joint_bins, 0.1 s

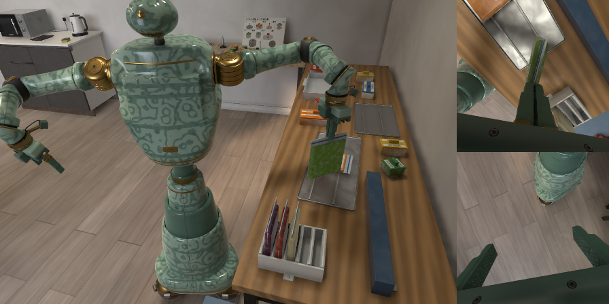R joints 51 83 -53 115 144 -124 100, 294 -397 1095, -31 14 -94, 42 91 0, 110. L joints 80 114 -76 111 131 -109 -35, 229 580 1152, 0 -1 -100, 93 38 0, 2. Torso joints 448. Base. Camera 1145 309 1702, -83 -7 -55, -5 100 -6

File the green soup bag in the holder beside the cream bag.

128 128 128 128 128 128 128 255 121 121 134 126 128 129 154 0 128 128 128 128
